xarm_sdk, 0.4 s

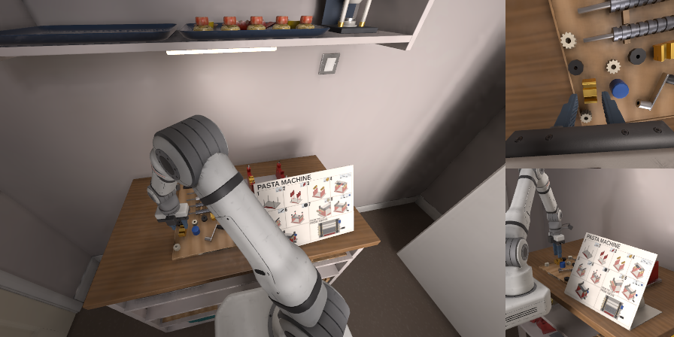R 457 357 927, 0 0 -100, -7 -100 0, 38. Base. Camera 6 135 1608, 73 -14 -67, -18 -98 0
arm.set_servo_cartesian([457.1, 357.5, 926.9, -180.0, -0.2, -3.8])
arm.set_gripper_position(292)
base.move(0.0, 0.0, 0.0)

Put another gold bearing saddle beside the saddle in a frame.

arm.set_servo_cartesian([457.2, 357.3, 894.7, -180.0, -0.2, -3.8])
base.move(0.1, 0.0, 0.0)
